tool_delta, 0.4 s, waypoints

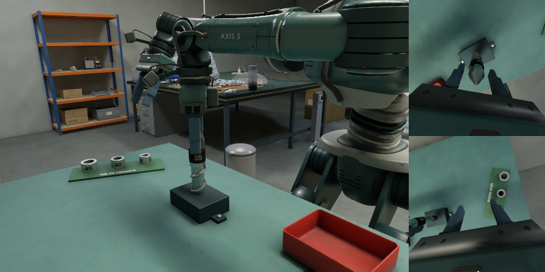R -168 121 756, -39 87 -30, -60 0 80, 59. L -21 184 574, 0 100 -1, 7 1 100, 55. Base. Camera 333, -1 28 96, 100 3 0

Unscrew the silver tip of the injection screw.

R500500500 L500500500500500500460 B500500500
